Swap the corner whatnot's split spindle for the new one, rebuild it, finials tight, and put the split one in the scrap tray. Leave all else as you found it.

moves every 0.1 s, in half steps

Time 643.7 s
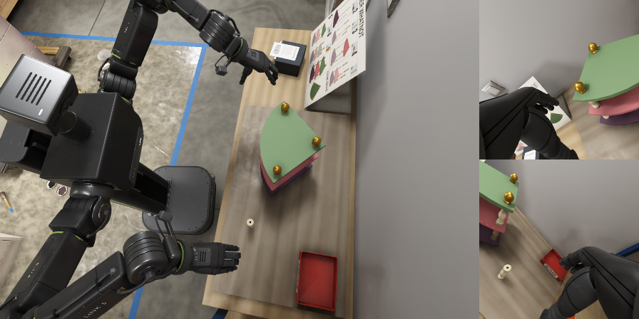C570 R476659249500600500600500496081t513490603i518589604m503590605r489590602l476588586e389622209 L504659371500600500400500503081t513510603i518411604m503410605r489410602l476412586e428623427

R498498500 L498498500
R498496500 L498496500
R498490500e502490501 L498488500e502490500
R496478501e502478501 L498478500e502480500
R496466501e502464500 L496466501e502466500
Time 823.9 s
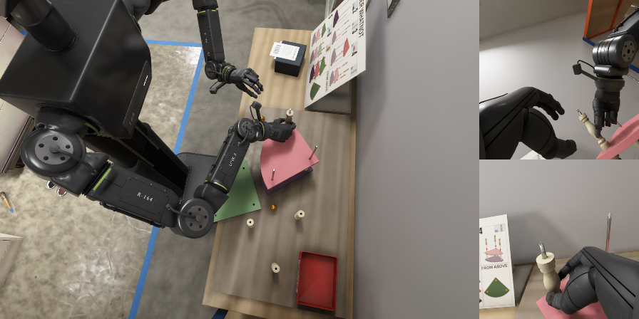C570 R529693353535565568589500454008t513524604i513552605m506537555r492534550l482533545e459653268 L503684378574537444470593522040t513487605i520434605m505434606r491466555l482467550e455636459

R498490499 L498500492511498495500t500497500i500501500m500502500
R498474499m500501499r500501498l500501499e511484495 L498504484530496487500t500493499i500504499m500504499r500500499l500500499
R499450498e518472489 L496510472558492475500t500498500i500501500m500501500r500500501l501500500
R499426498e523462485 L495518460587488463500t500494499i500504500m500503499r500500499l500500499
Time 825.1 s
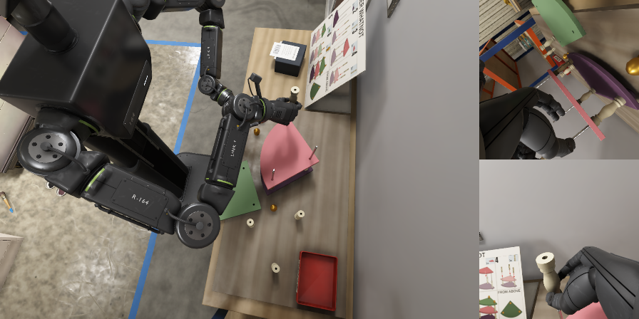C570 R529661352535565568589500454009t513524604i513552605m506537553r491535547l482535543e467637263 L503694361599514497504494600035t513484604i520437605m506436605r492467556l483467550e463644448

R483492395500508500500 L500532454625532444500e556506441
R478508355502512499500 L500532454624540444500e558500440
R473514331502514499500 L500532454622546447500e560490440
R471516323500514500500 L500530456618550448500e565480436
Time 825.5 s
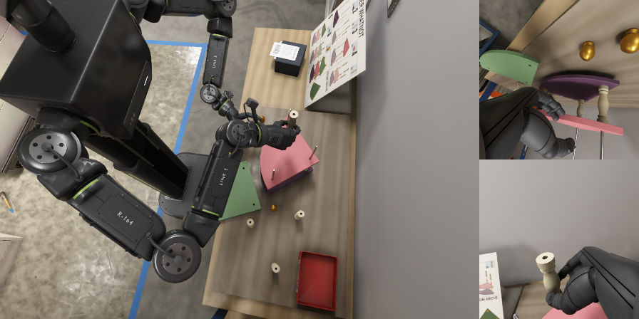C570 R526661329540564566586500448009t513524604i513552605m506537553r491535547l482535543e458635247 L503699352596489475509425565035t513484604i520437605m506436605r492467556l483467550e472645439

R471524323500514500500 L502526462611550452500
R471536331500514500500e388476405 L503522468601548459500e553476444
R474550341500514500500e393482422 L503516474583540468500e534484459
R477566353500514500500e402486440 L501512481560530477500
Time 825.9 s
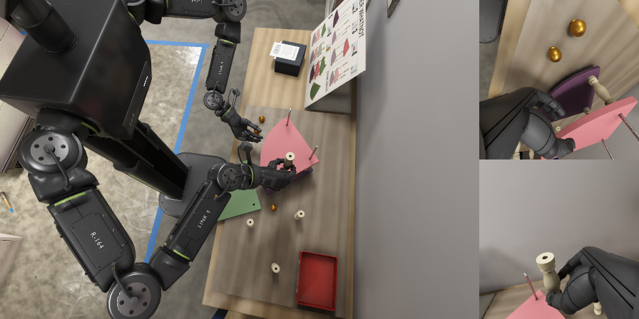C570 R523667302544564563581500442009t513524604i513552605m506537553r491535547l482535543e441632230 L504703346584491446499401516035t513484604i520437605m506436605r492467556l483467550e481641430

R478584363498514501500e413498458 L499508490537520485500
R481600374498516501500e426510473
R482618385498516501500e440524488 L499500498
R485634394500516500500e455540502 L500498500502500499500
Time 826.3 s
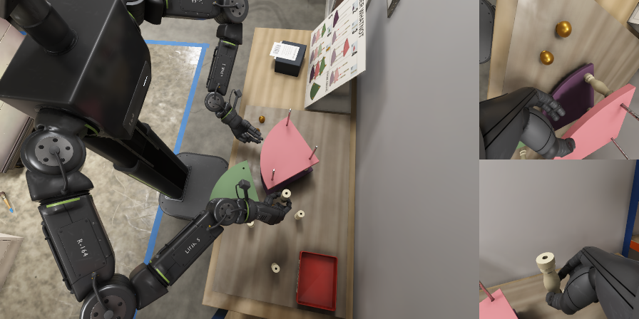C570 R520683282550564559576500436009t513524604i513552605m506537553r491535547l482535543e428633225 L504704345580494440495400504035t513484604i520437605m506436605r492467556l483467550e482640428

R485646402500514500500
R485654411500514500500e460578528
R487646418498514501500e458594541
R488632427498514501500e454602552
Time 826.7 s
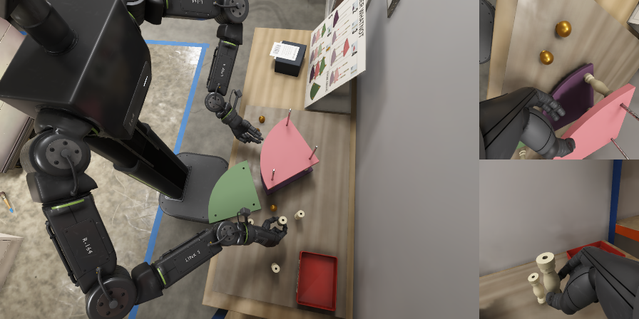C570 R519707267554564555572500430009t513524604i513552605m506537553r491535547l482535543e421643228 L504704345580494440495400504035t513484604i520437605m506436605r492467556l483467550e483640427

R487608439498512501500e459590553
R488580456500510500500e468572548
R492550473e479548537
R497524488
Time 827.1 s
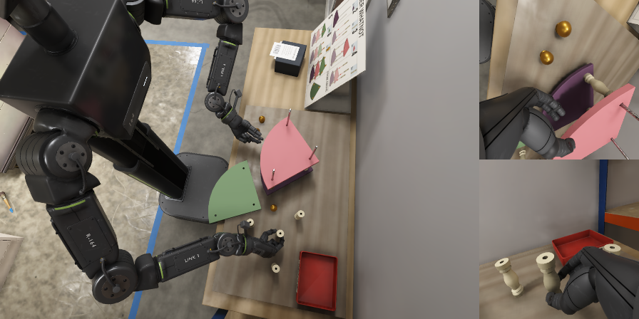C570 R518719260556564553569500427009t513524604i513552605m506537553r491535547l482535543e415655235 L504703345580494440495400504035t513484604i520437605m506436605r492467556l483467550e483640427

hold
hold
R498500501498502501500
hold
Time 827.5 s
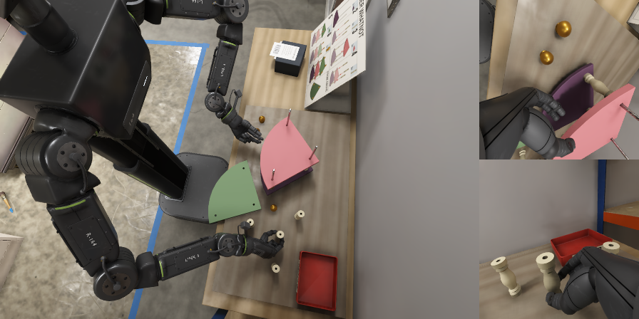C570 R518721259556564552568500427009t513524604i513552605m506537553r491535547l482535543e414657236 L504704345580494440495400504035t513484604i520437605m506436605r492467556l483467550e483640427

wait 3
R499498502
R499498504 L497500503
R500496506
hold
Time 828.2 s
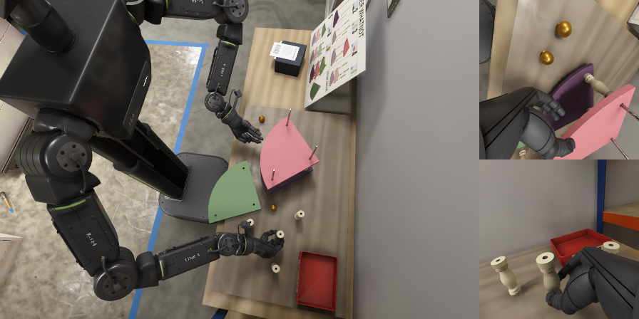C570 R518721260556565552568500426009t513524604i513552605m506537553r491535547l482535543e415657236 L504704345580494440495400504035t513484604i520437605m506436605r492467556l483467550e483640428

hold
R499498502
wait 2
R499510502501498498500
R498522501e491530527
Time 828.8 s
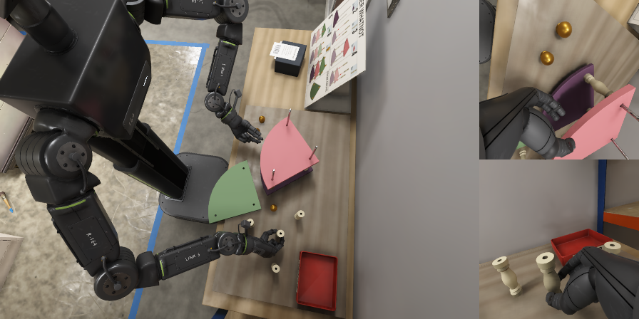C570 R518721260556564552568500427009t513524604i513552605m506537553r491535547l482535543e415657237 L504704345580494440495400504035t513484604i520437605m506436605r492467556l483467550e482640428

R498526501
R498520501499500498500t500507499i501493498r500501500
R498514501t500502499i500497499
Rt500499500i500501500r500499500
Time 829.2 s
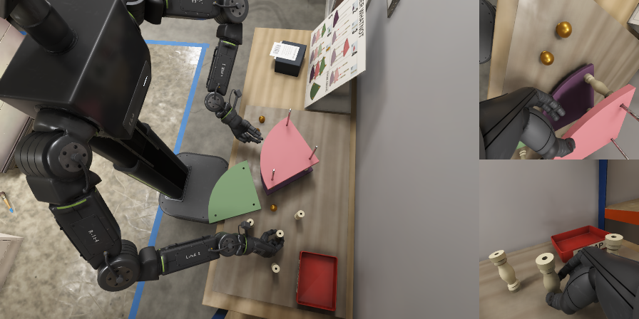C570 R518724260557563553569499427009t512523604i513552605m506537553r491536547l482535543e413661241 L504704345580494440495400504035t513484604i520437605m506436605r492467556l483467550e482640428

Rt500499500r500499500
R498500501t500498500i500502500
Rt500498500i500502500
Rt500494500i500507500m500500501r500500501l500500501
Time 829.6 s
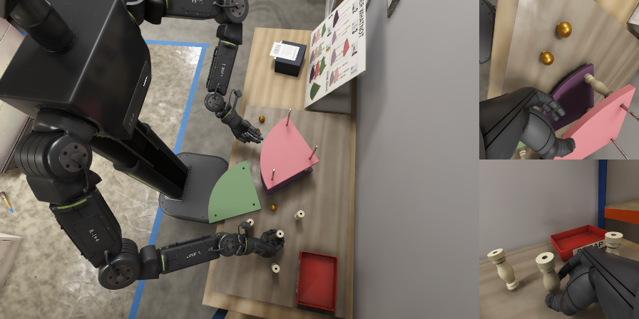C570 R518725260557564552568499427012t512521604i513554605m506537553r491535547l482535542e413662241 L504704345580494440495400504035t513484604i520437605m506436605r492467556l483467550e482640428

Rt501492500i500510500m500499505r500499503l500499503
Rt500493500i500509500m500499506r500501504l500498505
Ri500506500m500499506r500499505l500499503
Rm499500505
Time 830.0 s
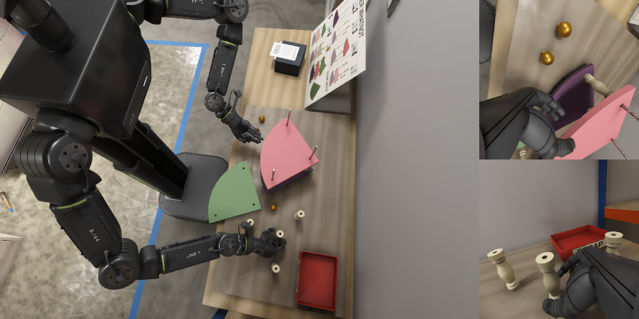C570 R518725260557564552568499427024t513514604i513564605m506536558r491535550l481533546e413662241 L504704345580494440495400504035t513484604i520437605m506436605r492467556l483467550e482640428

R496500501r500500502l501500501
Rr500500502
hold
R498498501r500500502l500500501
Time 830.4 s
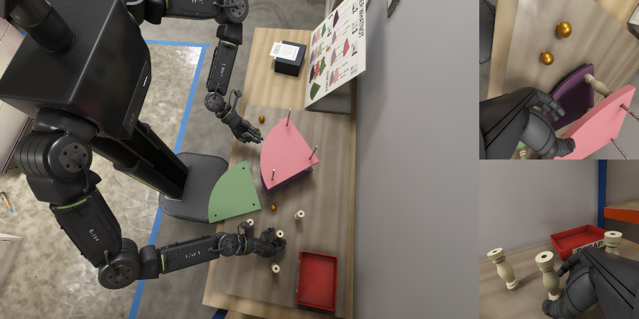C570 R518725260557564552568499427026t512513604i513565605m505536562r492534554l482533548e413662241 L504704345580494440495400504035t513484604i520437605m506436605r492467556l483467550e482640428

Rl500500501
Rl500500501
Rr500500501l500500501
R490488494l500500501 L505498496t500499500i500501500m500501500
R474470480l500500501 L517500487t501486498i499507499m499506499r500500499l500500499
R456442475490498494500t500505500i500496500 L529498477t500498500i500502500m500502500r500499500l499500500
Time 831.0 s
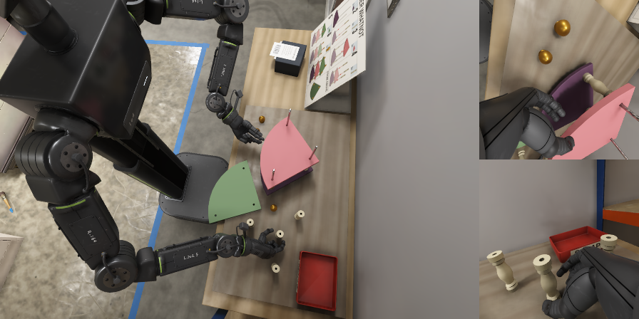C570 R516723258557564552568499427026t512513604i513565605m505536562r492534555l482533549e412661240 L505704344580494440495400504027t513479604i519440605m505439605r492467555l482467549e483640427

R440410479475496484500t501517497i501484497m500500499r500500498l501500499e428454452 L534498472t500491499i500505499m500505499
R429384499457490473500t501507500i501493500m501500500r500500499l501500500 L534496472t502475491i499514496m500514496r500499498l500500499
R425370523444488462500t500497501i500503501m500500501r500499500l500500501 L534496474t500503501i501500500m500500501r500501500l501500500
R433380556434486456500r500500501l500500501e420484496 L532496474t500507502i501501501m500501502r500501500
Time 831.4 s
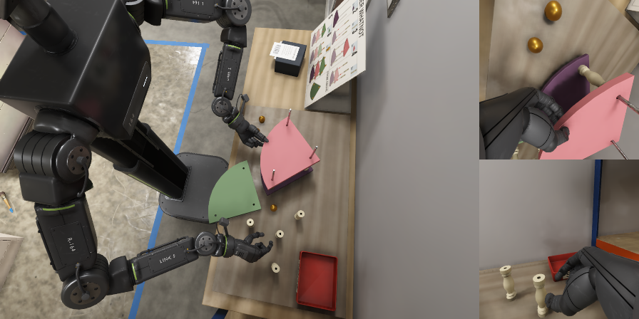C570 R506706257564566540570473433017t513519604i513560605m505536562r492534555l482533550e399654233 L511703339580494440495400504013t513471603i520446604m505445604r492466555l482467549e485640423

R445410592431486453500e440518523 L531496479t500501501i500499501m500500501
R461450627430486451500e464554556 L524498483t503473489i498513496m499514494r500499498l500500499
R474486657430486451500 Lt507455472i497523490m499523487r500500497l500500498
R481508678430486451500 Lt499505501i501501501m500502501r500500501l500500501
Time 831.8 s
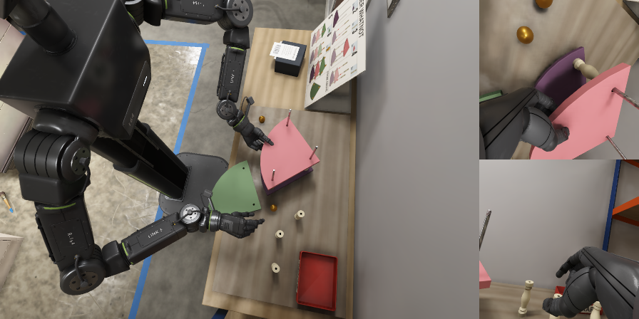C570 R500698276577560521562435457023t512515605i513564606m505536563r492534555l482533550e391659239 L514703337580494440495400504006t513468602i516449603m504449603r492466553l482467548e486639420

R484520687428484452500 Lt501489496i501504499m500505499r500500501l500500501
R488522680433486454500 Lt505470483i502514494m501514493r500499499l500500499
R490520663441486460500 Lt508457466i498522488m499521486r500500497
R492516633453488467500 Lt508458467i497521489m498520487
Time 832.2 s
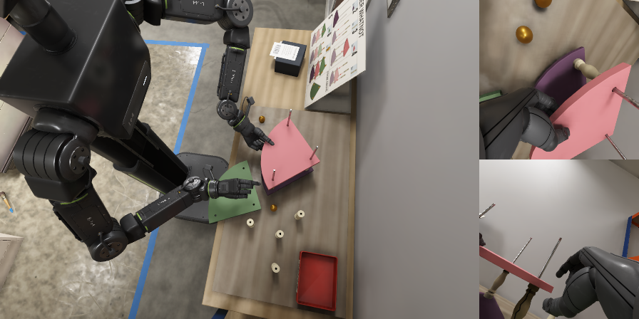C570 R498701303589545507545411489023t512515605i513564606m505536563r492534555l482533550e395672256 L515703336580494440495400504006t513468602i519450604m507450603r492466552l482467548e486639420

R492512598464490477500 Lt508457466i496522489m497522487r500500498l501499498
R495508562477494486500 Lt508458467r500500498
R497504532488496493500 Lr500500498l501499498
R497502513 Li496523488r500500498l500500498
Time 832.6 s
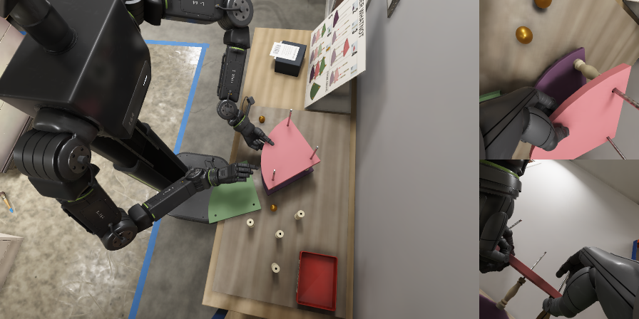C570 R498702313593538505538407502023t512515605i513564606m505536563r492534555l482533550e398676263 L515703337580494440495400504005t513468602i520450604m505450604r492466550l483466546e487639420

hold
Lm499523486r500499498l500500498
hold
hold
hold
Lr500499499l500499499
R498500499
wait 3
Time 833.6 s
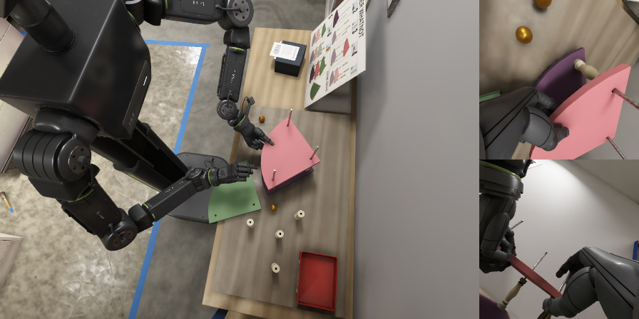C570 R497702313592538505538407502023t512515605i513564606m505536563r492534555l482533550e399676263 L515703337580494440495400504005t513468602i519450604m505450604r492464547l482465543e487639420

R515500500499500496500t500502500i499499500
R530500502498502494500
R544500502498502492500i500499500
R549500503498502492500t500503500i500496500
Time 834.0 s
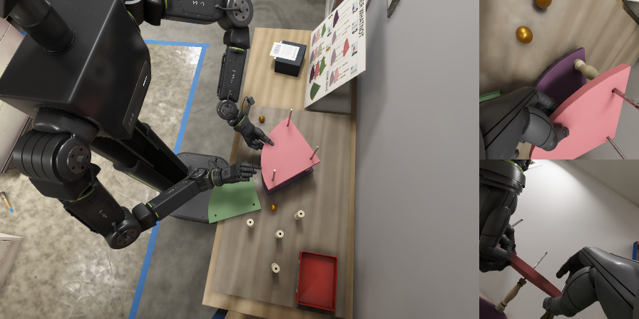C570 R501702313593535504535406502021t513516605i512563606m505536563r492534555l482533550e402677265 L515703336580494440495400503005t513468602i519450604m505450604r492464547l482465543e487639420

R544502502496500493500t500505500i500494500
R536500502498500494500t500506500i500494500
Rt500505499i500495499m500500499
R510498499t500502500m501500500
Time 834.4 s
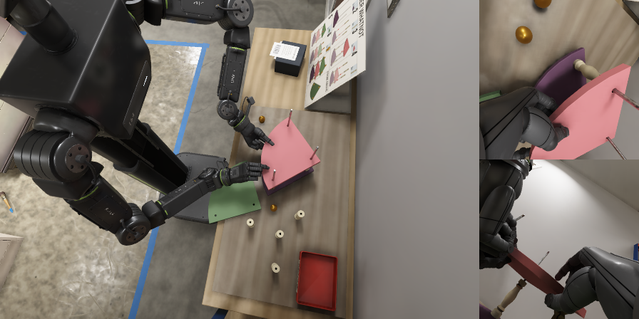C570 R508703313595532504532405503013t513522605i513557606m505536562r492534555l482533550e408678267 L515703337580494440495400504005t513468602i519450604m505450604r492464547l482465543e487639420

R502498499i500499500
Rt500501500i500498500
Rt500504500i500496500
Rt500505500i500495500m499500500
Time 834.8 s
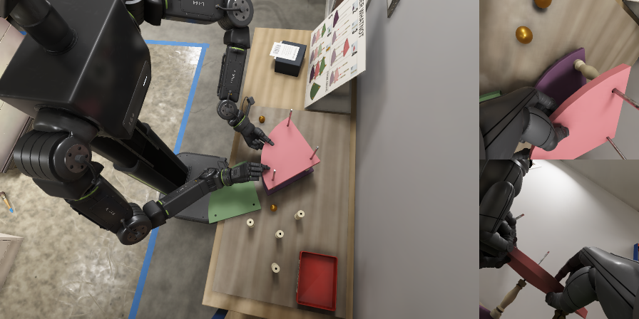C570 R508703313595532504532405503008t513524605i513554605m506536562r492534555l482533550e408678267 L515703337580494440495400504005t513468602i519450604m505450604r492464547l482465543e486639420

Rt500505500i500496500
Rt500505500i501496500
Rt500500499i501495500
Rt500501500i500498500
Rt500506498i500496498m500500499
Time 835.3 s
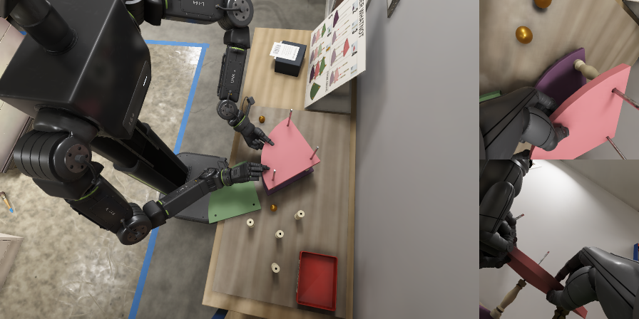C570 R508703313595532504532405503005t513526605i513550606m505536562r492534555l482533550e408678267 L515703337580494440495400504005t513468602i519450604m505450604r492464547l482465543e487639420

Rt501511497i501492497m500500498r500500498l500500498
Rt501514496i502489496m500500497
Rr500500497l501500498
Rm500500497l501501498
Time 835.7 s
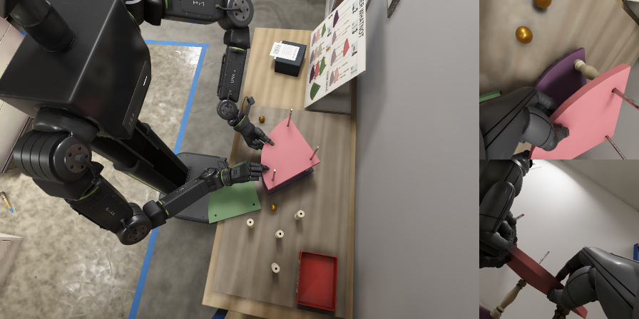C570 R508703313595532504532405503002t513528604i513550605m505536560r492534553l482533548e408678267 L515703337580494440495400504005t513468603i519450604m505450604r492464547l482465543e487639420

Rr500500498
Rm500500497r500500498l500500498
hold
Rm500500497r500500498l500500498
hold
R498494501m500500498r500500498l500501498 L498494501
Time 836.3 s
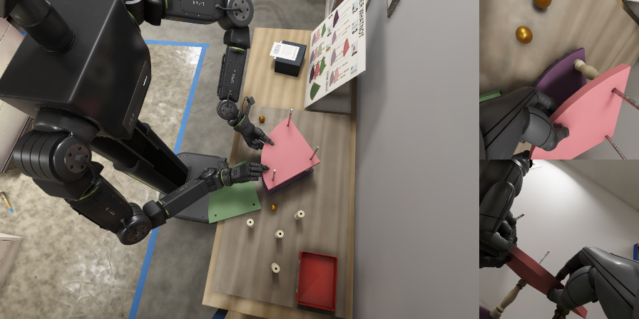C570 R508703313595532504532405503002t513528604i514550605m505537555r492534550l482534545e408678267 L515703337580494440495400504005t513468603i519450604m505450604r492464547l482465543e487639420

R498484501498500499500m500500498r500501498 L498486501499500498500
R498470501 L498472501
R498456501499500496500 L498456501499500496500
R498444501499500498500t501511496m500501499r500501499l500501499 L498442501
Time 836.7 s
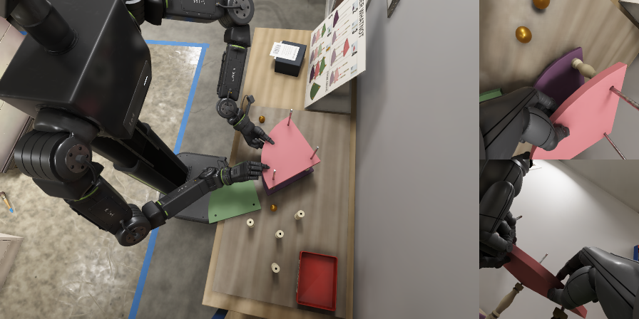C570 R508699313595531504531405504002t513529604i514550605m505537554r492535548l482534544e407677266 L515700337580494440495400503006t513468603i519450604m505450604r492464547l482465543e487637421

R498434501 L498432499
R498430501 L498426499
R498428501 L498424499
R496426501 L498424501e513452511
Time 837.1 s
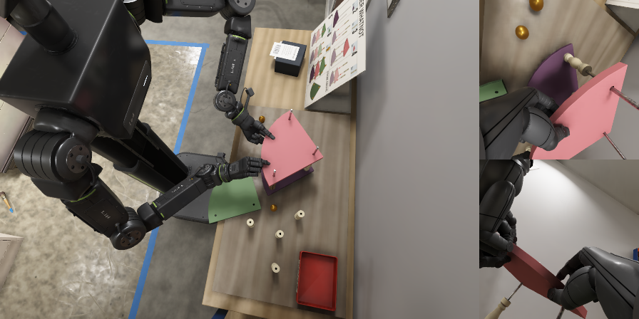C570 R508689313595531504531405504002t513529604i514550605m505538553r492535547l482535543e405677263 L515689337580494440494400503006t513468603i519450604m505450604r492464547l482465543e489631424

R498426501 L498424499
R496426501 L498424499
R498426501 L498424499
R498432501 L498430501
